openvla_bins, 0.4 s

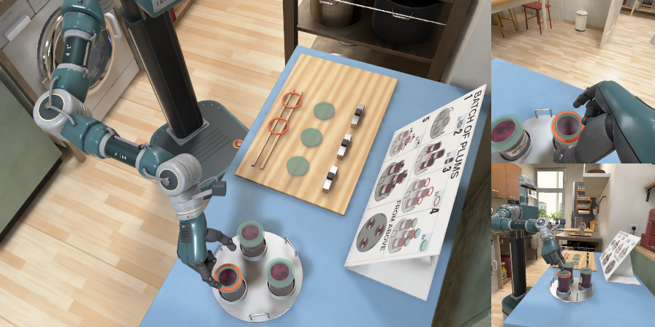R -46 216 944, 57 56 60, -34 82 -45, 48, tips 15 4 125, 15 90 126, 6 44 74, -10 40 66, -21 39 59. Camera 1052, -10 -51 -85

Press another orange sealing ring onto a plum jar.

139 63 152 124 111 101 129 128 128 128 128 128 128 128 128 128 128 128 128 128 128 128
